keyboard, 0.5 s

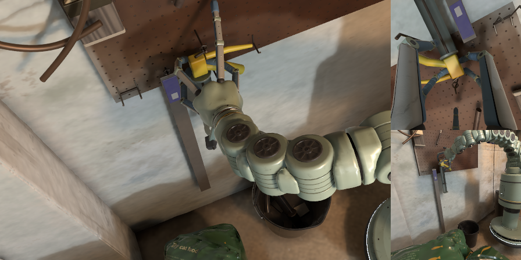R -100 749 565, -32 33 89, -28 -93 25, 149, tips 0 -73 192, 20 -7 189, 16 22 190, -84 115 166, -22 -7 189. Camera 1821, -12 87 47, 99 14 0

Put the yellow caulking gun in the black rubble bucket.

> d3 r9 s13 x16
